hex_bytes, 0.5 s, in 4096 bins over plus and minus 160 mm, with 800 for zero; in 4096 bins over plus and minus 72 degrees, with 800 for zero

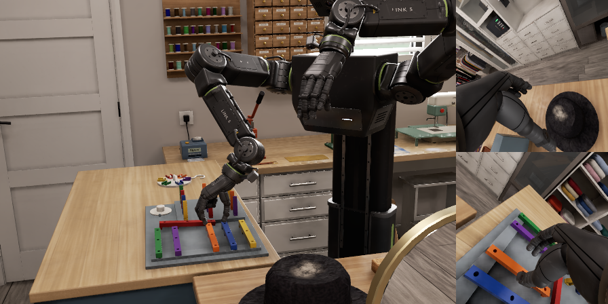R -53 475 1173, -3 100 0, -99 -3 -16, 36, tips 13 14 105, 20 64 106, 5 63 105, -9 33 56, -18 33 50. L 171 159 953, 0 100 0, 64 0 77, 81, tips 13 10 103, 18 -89 104, 3 -90 105, -11 -90 102, -24 -88 86. Base. Camera 557, -1 24 97, 100 4 0

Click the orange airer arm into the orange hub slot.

7F18168D080F8067FFB0480182180080C8008007FF7E17F380080B7FC8097FF7FC8008037FF800800800000800800800800800800800800800800800800800800800800800800
